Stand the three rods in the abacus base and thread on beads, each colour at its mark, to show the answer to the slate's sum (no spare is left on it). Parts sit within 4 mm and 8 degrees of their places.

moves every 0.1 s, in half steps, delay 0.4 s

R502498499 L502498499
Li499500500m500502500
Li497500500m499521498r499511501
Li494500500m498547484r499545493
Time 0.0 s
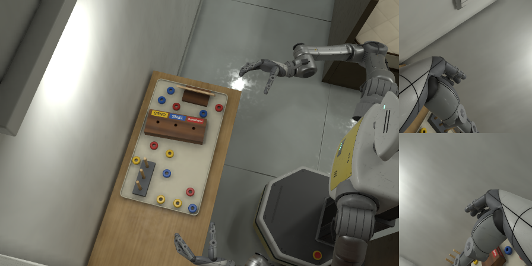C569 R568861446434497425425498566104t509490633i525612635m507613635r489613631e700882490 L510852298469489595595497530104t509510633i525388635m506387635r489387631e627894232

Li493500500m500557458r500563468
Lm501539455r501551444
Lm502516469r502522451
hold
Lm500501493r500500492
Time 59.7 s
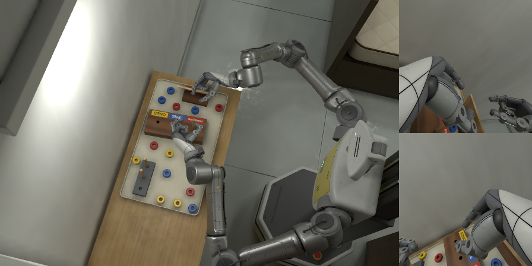C569 R510877434437555446434499575015t515528634i517571636m507547580r489544571e615891495 L505874408530523593595490471027t515479623i516419624m507453580r489457571e540894275

R439552434498494501500e455530441 L507406475483470503500e502406524
R439554434498494501500t500499500 L506416467483470503500e507414517
R440558435499494503500 L503438450481470504500e513428502
R440558435499494503500 L502458435481470504500e516444484
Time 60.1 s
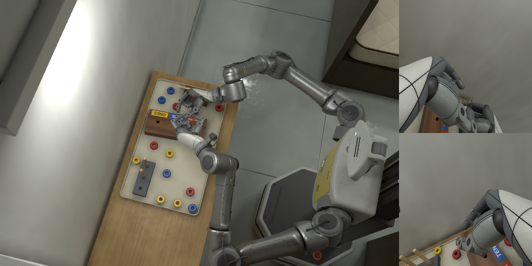C569 R495882417440555442430499572009t516533634i517568635m507547580r489544572e600894482 L504851404507535593599490496027t515479623i516419624m507453580r489457571e537875278

R441556437497494502500 L499478422484470504500e518460471
R446554441497494502500 L498492416483472503500
R455544454498496501500 L498500428485478502500
R469530470 L499502445489482501500
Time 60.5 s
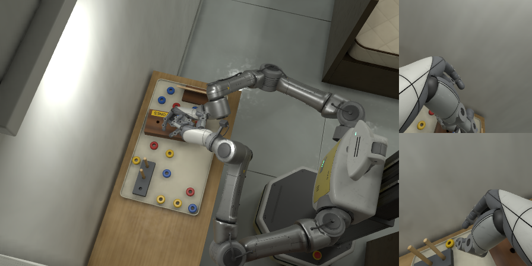C569 R481894402443554438426499568011t515531634i516569635m507547581r489544572e590900469 L504834396486547587598493520027t515479623i516419624m507453580r489457571e539856281

R485516486498500501500 L502502471494490501500
hold
L504498502
hold
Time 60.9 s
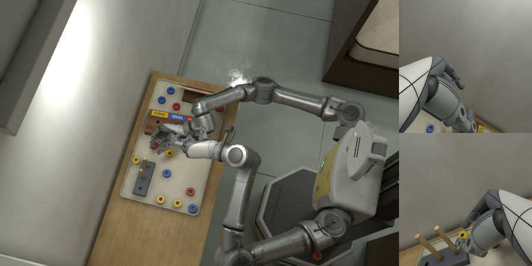C569 R469906389446553435423500564011t515531634i516569635m507547581r489544572e584903456 L503832378467555577592498540027t515479623i516419624m507453580r489457571e543849273

hold
hold
R504496502
R503496505 L505500504
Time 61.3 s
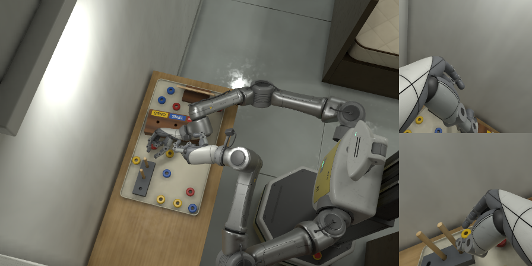C569 R467908387446553435423500564011t515531634i516569635m507547581r489544572e583903454 L502832374464557574590500544027t515479623i516419624m507453580r489457571e544848271

hold
R504498502 L504498502
hold
hold
R497504490
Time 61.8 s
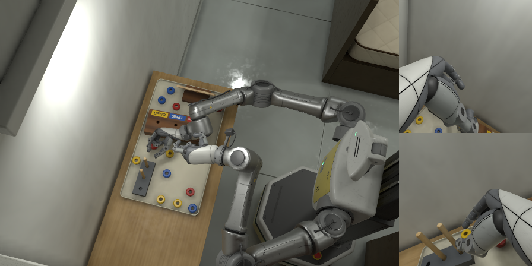C569 R467908387446553435423500564011t515531634i516569635m507547581r489544572e583903454 L503832374464557574590500544027t515479623i516419624m507453580r489457571e544848272

R488510479
R483512470
R482512469
R485506474
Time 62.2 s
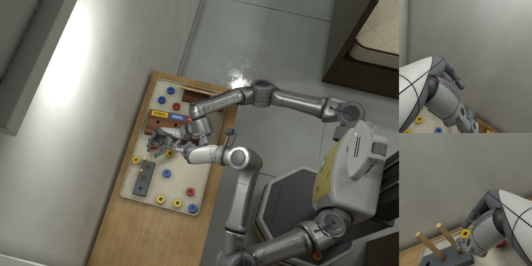C569 R467908387446553435423500564011t515531634i516569635m507547581r489544572e583903454 L503832374464557574590500544027t515479623i516419624m507453580r489457571e544848272

R489502481501500502500
R495498491
hold
R503498501500500500500
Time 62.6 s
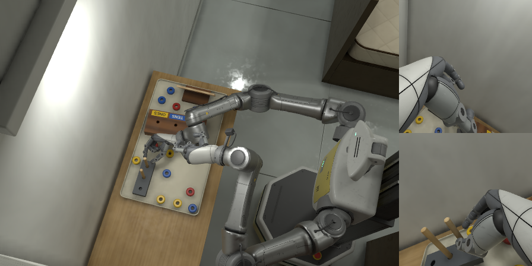C569 R463911380446553434423500564011t515531634i516569635m507547581r489544572e580903448 L502832374464557574590500544027t515479623i516419624m507453580r489457571e544848272

hold
Rt500501500i500499500
Rt501505500i501496500
hold
Ri500496500
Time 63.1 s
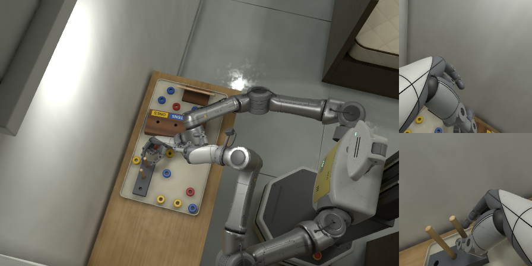C569 R462911379446553435423500564011t515531634i516569635m507547581r489544572e579902445 L503832375464557574590500544027t515479623i516419624m507453580r489457571e544848272

Rt501504500i500496500
Ri500496500
Rt500503500i500496500
Rt500501500i500499500r500500499
Rt500505498i501495498m500500498r500500498
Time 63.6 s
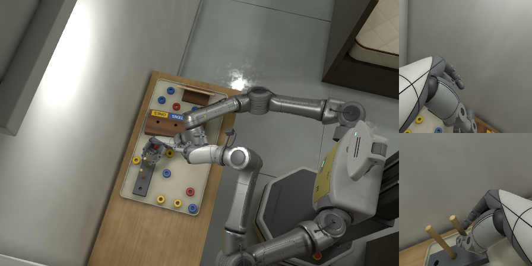C569 R462911379446553435423500564005t516536634i517565635m507547581r489544572e579902445 L503832374464557574590500544027t515479623i516419624m507453580r489457571e544848272

Rt501509497i502491497m500500496r500500497
R504494502t501511496i502490496r500500497
R503478501t501511497m500500497r500500497
R505460504t501510497m500500497r500500497
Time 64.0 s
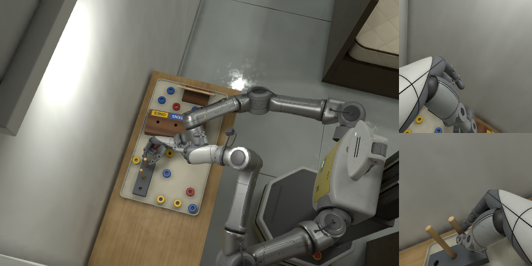C569 R462911379446553435423500564001t516537634i517563636m507547581r489544571e579902445 L503832374464557574590500544027t515479623i516419624m507453580r489457571e544848272

R513452518500498500500t501510497m500500497r500500497e501486513
R523456533500496500500t501510497m500500497r500500497
R534470552500496500500t501510497m500500497r500501497
R541482564500494500500
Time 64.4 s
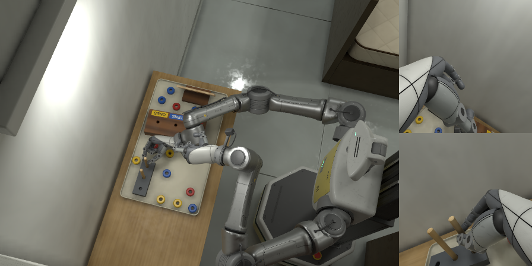C569 R462909379446553435423500564000t517539634i518562635m507547576r489544567e579901445 L502832374464557574590500544027t515479623i516419624m507453580r489457571e544848272

R544488569500494500500t501510497m500500497r500501497
R546490573500492500500
R547488574499492498500t501510497m500500497r500501498e543514563 L503498501
R548488576497492499500
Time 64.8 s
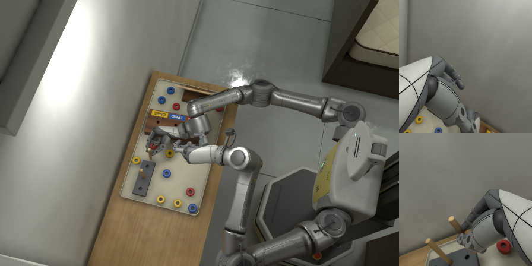C569 R467901387447553434422499562000t517539634i518562635m507548572r489544563e581899452 L503832374464557574590500544027t515479623i516419624m507453580r489457571e544848272

R549488578498492501500t501510497m500501498r500501499
R549488578500492500500
R549488578500492500500
R546492573500494500500
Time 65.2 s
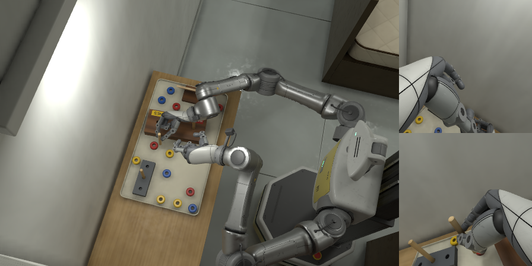C569 R476899403451553431419500558000t517539634i518562635m507548569r489545561e590901467 L503832375464557574590500544027t515479623i516419624m507453580r489457571e544848272

R534506552499496498500
R520518528499496498500
R509514511
hold
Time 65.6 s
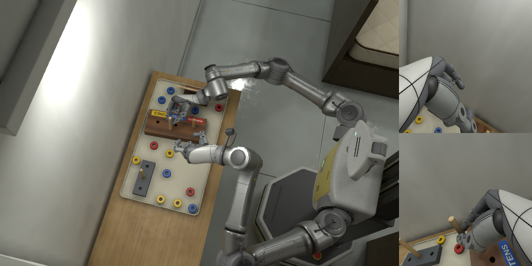C569 R487897420454553429416499554000t517539634i518562635m507549568r489546560e601902481 L503832375464557574590500544027t515479623i516419624m507453580r489457571e544848272

R502498499
R502498499
hold
hold
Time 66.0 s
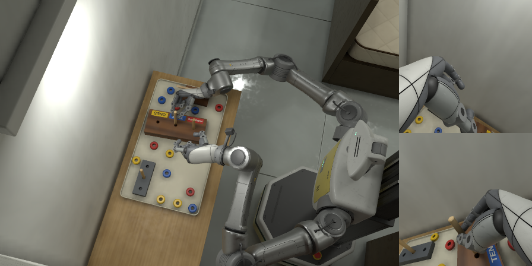C569 R490899426456553428415500552000t517539634i518562635m507549568r489546560e607904486 L503832375464557574590500544027t515479623i516419624m507453580r489457571e544848272

hold
R501498497
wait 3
R504502500499500498500
R504508500496500498500
R503512501496500498500
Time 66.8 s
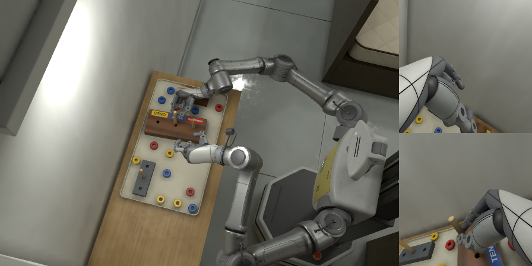C569 R490899425456553428415500552000t517539634i518562635m507549568r489546560e607904486 L503832375464557574590500544027t515479623i516419624m507453580r489457571e544848272

R502512499
R502514499499500498500
R502518499
R503520501
R503522501e502524492
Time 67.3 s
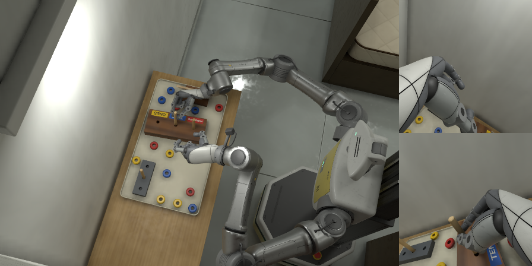C569 R490901425457553427415503552000t517539634i518562635m507549568r489546560e607905486 L503832375464557574590500544027t515479623i516419624m507453580r489457571e544848272

R502524499e502522492
R502524499e501516495
R502514499
hold
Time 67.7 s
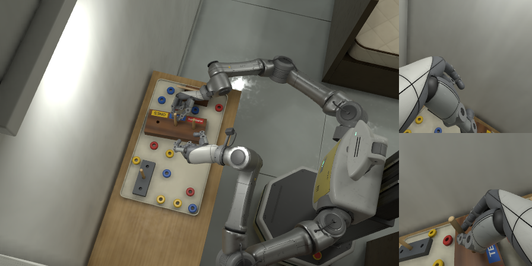C569 R490905425457553426415504552000t517539634i518562635m507549568r489546560e608907486 L503832375464557574590500544027t515479623i516419624m507453580r489457571e544848272

hold
R503498498500502500500t501505499i500495499
R503498498500506500500t500501500i500499500
R503498498500508500500t500499500i500501500
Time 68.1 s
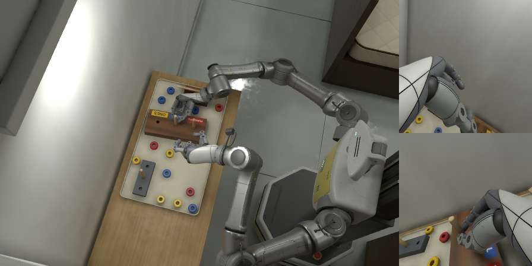C569 R490910425457552426415504552000t517539634i518562635m507549568r489546560e609910485 L503832375464557574590500544027t515479623i516419624m507453580r489457571e544848272

R502498499500508500500
R502498499500506500500t500499500i500501500
R504496500500506500500t500499500
R511484512t499495500i499505500m500500501r500500501
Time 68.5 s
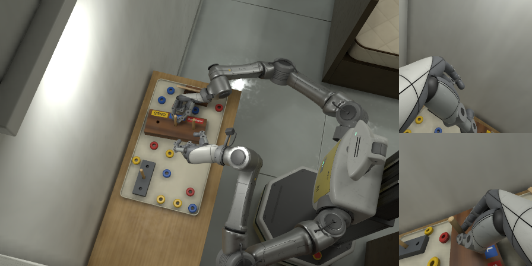C569 R490910425456552427416504554001t517538634i517562635m507549568r489546560e609910485 L503832375464557574590500544027t515479623i516419624m507453580r489457571e544848272

R518468524t499495500i499505500m500500502r500498505
R519444526i499505500m500499507r500499506
R515422519501500502500t500498500m500499505r500499506
R506406503m500499507r500499506
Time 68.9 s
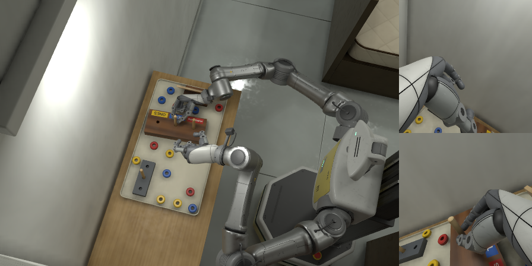C569 R491910425452552430419504558003t516537634i518564635m507549568r489546560e609910485 L503832375464557574590500544027t515479623i516419624m507453580r489457571e544848272

R496402484500502500500m500500506
R481416458m500500505r500499503
R470434436501502502500e440462456
R465458419e435476443
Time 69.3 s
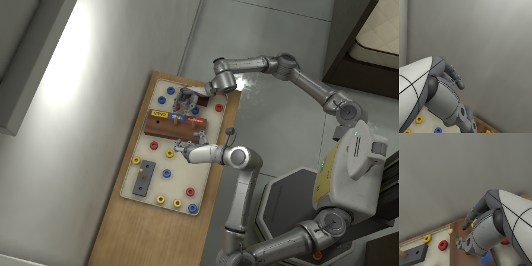C569 R494899431451552430419503559011t515532634i517570635m507547573r489545566e611904489 L503832375464557574590500544027t515479623i516419624m507453580r489457571e544848272

R461478412501502502500
R459492408501504502500m499500501
R459496408
R459500408
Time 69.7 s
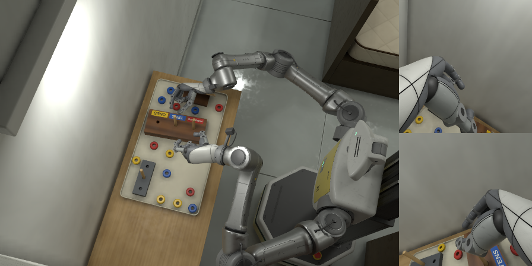C569 R490881423450552431420503560011t515531634i517570635m507547579r489543571e602893484 L503832375464557574590500544027t515479623i516419624m507453580r489457571e544848272

R460508410501502502500
R460522414e459508424
R463538422499504503500
R466562437
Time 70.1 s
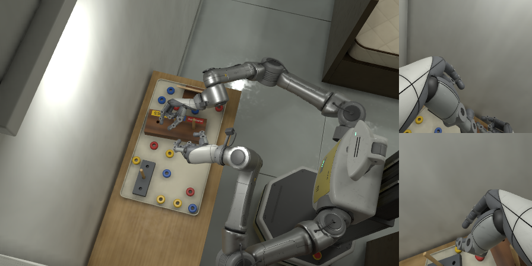C569 R480879403449552432421502561011t515531634i517570635m506547580r489543571e589889471 L503832375464557574590500544027t515479623i516419624m507453580r489457571e544848272

R472578451501504502500
R479586468
R485584478
R490568487499502503500
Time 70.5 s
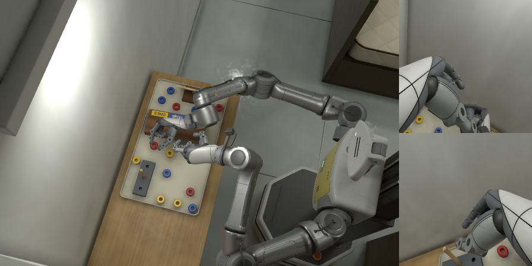C569 R471883384448552433422501562011t515531634i517570635m506547580r489543571e580889455 L503832374464557574590500544027t515479623i516419624m507453580r489457571e544848272

R495548491
R500522496
R502506499
hold
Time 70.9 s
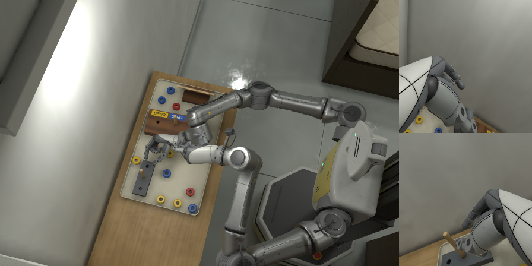C569 R466901375446552434423501563011t515531634i517570635m506547580r489543571e578896447 L502832374464557574590500544027t515479623i516419624m507453580r489457571e544848272

hold
hold
hold
R504496502
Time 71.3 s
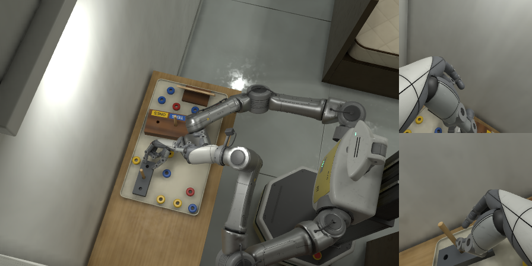C569 R465908374445552434423500564011t515531634i517570635m506547580r489543571e579900445 L503832374464557574590500544027t515479623i516419624m507453580r489457571e544848272

R505496504
hold
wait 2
R494504490
R486510480
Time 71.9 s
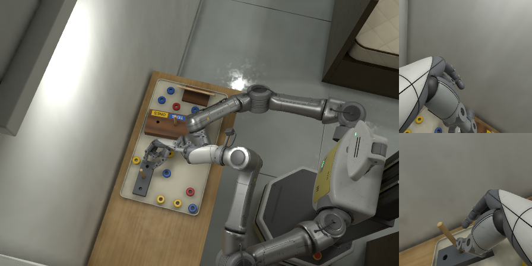C569 R465908374445552434423500564011t515531634i517570635m506547580r489543571e579900446 L503832374464557574590500544027t515479623i516419624m507453580r489457571e544848272

R482512473
R481510474
R484506477e488484468
R488502484e489478476
R495498491
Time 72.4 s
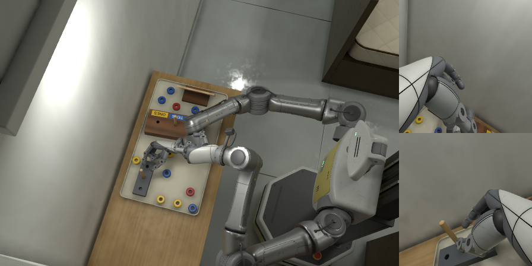C569 R463909372446552434423500564011t515531634i517570635m506547580r489543571e578900443 L503832375464557574590500544027t515479623i516419624m507453580r489457571e544848272

hold
hold
hold
Rt500503500i500497500
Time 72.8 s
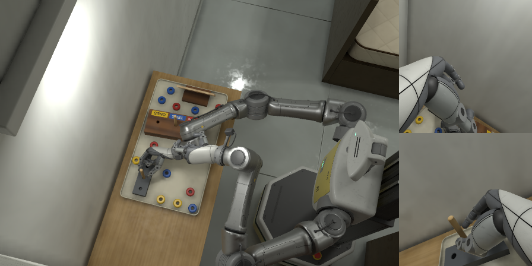C569 R459911367446552434423500564011t515531634i517570635m506547580r489543571e575897437 L503832374464557574590500544027t515479623i516419624m507453580r489457571e544848272

Rt501504500i500496500
Rt501504500i500496500
Rt500504500i500495500
Rt500503500i500495500
Rt501503500i501495500
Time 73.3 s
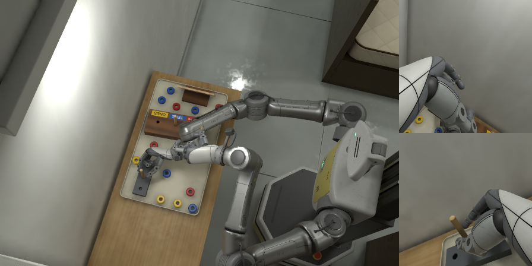C569 R458911366445552434423500564009t516533634i517569635m506547580r489543571e575896436 L503832375464557574590500544027t515479623i516419624m507453580r489457571e544848272

Rt501504500i501495500
Rt500503499i500497499
Rt501507498i501493497m501500498r500501498
Rt501511496i502489495m501500496r500500497
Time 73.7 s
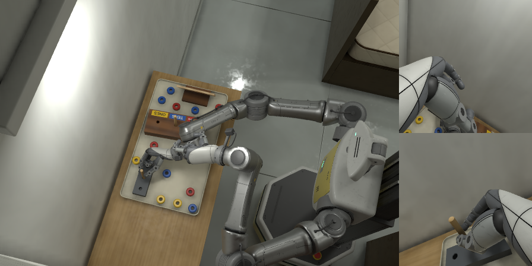C569 R459911366445552434423500564002t516537634i517563636m506547580r489543571e575896436 L503832374464557574590500544027t515479623i516419624m507453580r489457571e544848272

R503486501t501511496i502490496r500500497
R503466501t501511497i502489497m500500497r500500497e493466500
R505450513t501511497m500500497r500500497e496456514
R511446535t501510497m500500497r500500497e504468532
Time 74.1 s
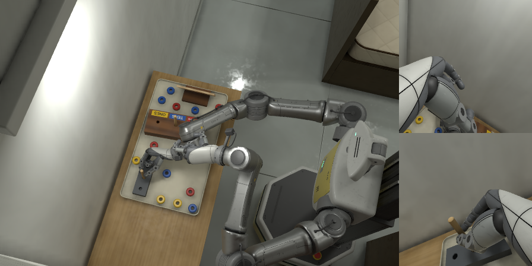C569 R458911366445552434423500564000t516538634i517561635m507547579r489544570e575896436 L503832374464557574590500544027t515479623i516419624m507453580r489457571e544848272

R514452557t501511497i501489496m500500497r500501497
R518462575500498500500t501511497m500500497r500501497
R520472588
R522478595498496501500t501511496m500500497r500501498
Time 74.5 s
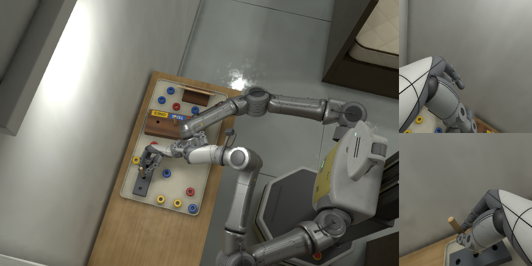C569 R459904368445552434423500564000t517539634i518561636m507547575r489544566e575891438 L503832374464557574590500544027t515479623i516419624m507453580r489457571e544848272

R523484600
R523490604t501511496i502490496m500501497r500501498
R523494604500498500500
R523500604e540516558
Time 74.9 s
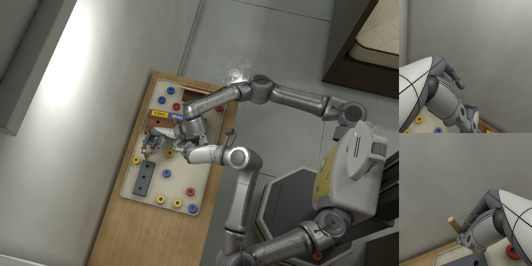C569 R462897385446552434423500563000t516538634i517561635m507547571r489545562e578887451 L503832375464557574590500544027t515479623i516419624m507453580r489457571e544848272

R525500603500498500500e540518553
R523502600
R519508581500498500500
R513518550
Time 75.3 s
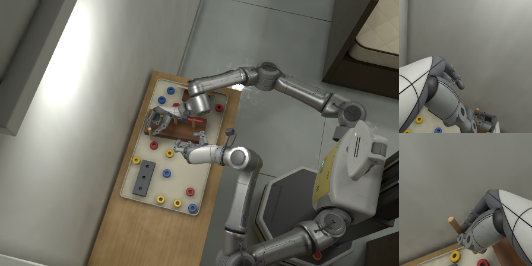C569 R466895408447551433422500562000t517538634i518561635m507548568r489546560e586888467 L503832375464557574590500544027t515479623i516419624m507453580r489457571e544848272

R507522524
R504510507
hold
hold
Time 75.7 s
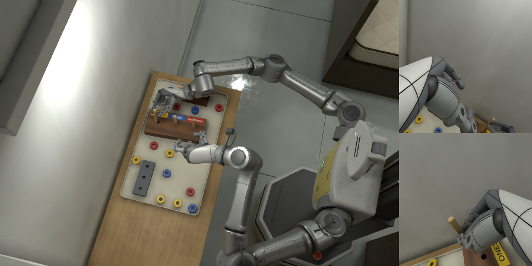C569 R470897427447551432421500561000t517538634i518561635m507548568r489546560e595891478 L503832375464557574590500544027t515479623i516419624m507453580r489457571e544848272

hold
hold
hold
R502498496
hold
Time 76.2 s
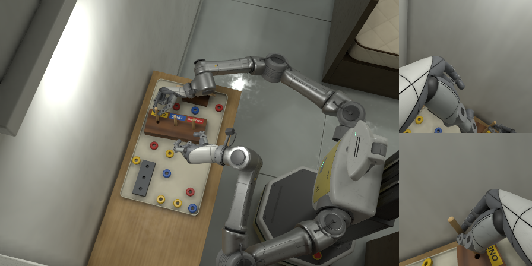C569 R471899429447551432421500561000t517538634i518561635m507548568r489546560e597893480 L503832375464557574590500544027t515479623i516419624m507453580r489457571e544848272

R501498497
R502498499
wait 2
R502502499497500499500
R503508501496500498500
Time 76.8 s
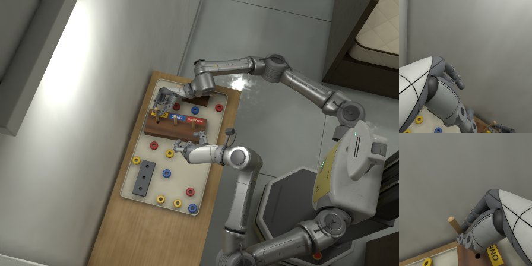C569 R471899429447551432421500561000t517538634i518561635m507548568r489546560e597893479 L503832375464557574590500544027t515479623i516419624m507453580r489457571e544848272

R503512501496500498500
R503514501
R502514499499500498500
R502516499
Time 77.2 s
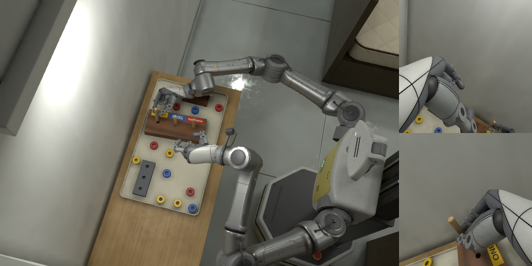C569 R471900429448551432421501561000t517538634i518561635m507548568r489546560e597893479 L503832375464557574590500544027t515479623i516419624m507453580r489457571e544848272

R502518499
R503522501
R503524501
R504524500
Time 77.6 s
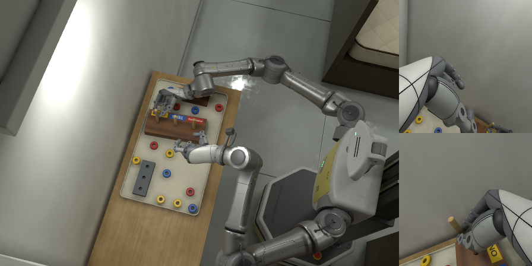C569 R471904429449551431421503561000t517538634i518561635m507548568r489546560e597895479 L503832375464557574590500544027t515479623i516419624m507453580r489457571e544848272

R503514498
R502502499
hold
hold
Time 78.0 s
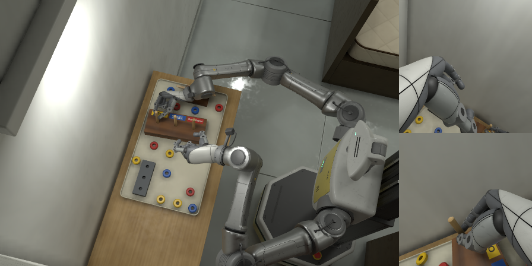C569 R471909429449551431421503561000t517538634i518561635m507548568r489546560e597897479 L503832375464557574590500544027t515479623i516419624m507453580r489457571e544848272

R502500499500496500500t502508498i501492498r500501500
R502498499500494500500t500503499i500497499r500501500
R501498502500494500500t500499500i500500499r500499500
R500500500500492500500i500501500r500499500
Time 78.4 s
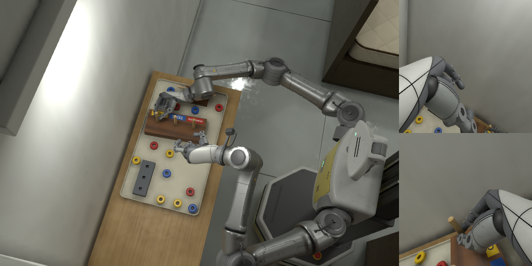C569 R471910429449551431421503561000t517539634i518561635m507548568r489546560e597898479 L503832375464557574590500544027t515479623i516419624m507453580r489457571e544848272

R502500499500492500500t500499500i500501500
R505496501501494502500i500501500
R514482513t500497500i500503500
R522464522498498501500t499494500i499507500m500499503r500499503
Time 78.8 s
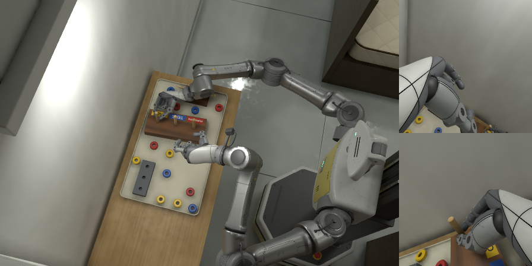C569 R470910429452551429419503558002t516537634i518562635m507548568r489546560e597899478 L503832375464557574590500544027t515479623i516419624m507453580r489457571e544848272

R525438523500498500500t499491500i499510500m500500505r500499506
R524416514502498499500t498489500i499512500m500497506r500499506
R521402497502496499500t498489500i499511500m499499507r500499506
R521400476502494499500t499493500m499500506r500499505
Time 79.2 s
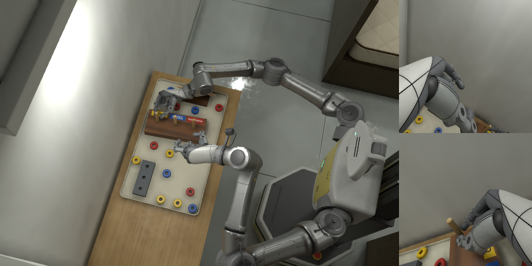C569 R472908431454551427416503555005t516535634i518565635m507548568r489546560e598899479 L502832375464557574590500544027t515479623i516419624m507453580r489457571e544848272

R530416453502494499500m500501505
R541438431503494501500i500501500r500500502
R550462418503494501500
R556482413502494499500e495492496
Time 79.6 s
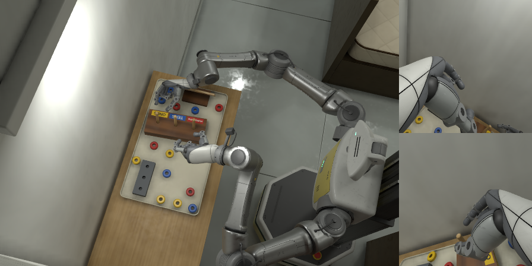C569 R477890432456552427415503553024t514522634i516579635m507546576r489544568e600891483 L503832375464557574590500544027t515479623i516419624m507453580r489457571e544848272

R558494409502494499500
R558498409503494498500
R558498409503494498500
R557498410502494499500
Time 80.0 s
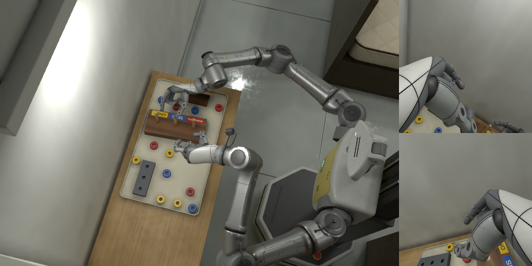C569 R486879417459553426413502550027t514520634i516581635m507547580r489543571e600882484 L503832375464557574590500544027t515479623i516419624m507453580r489457571e544848272

R557498410502494499500
R557502410502494499500
R552516410503494501500
R545534417504494500500
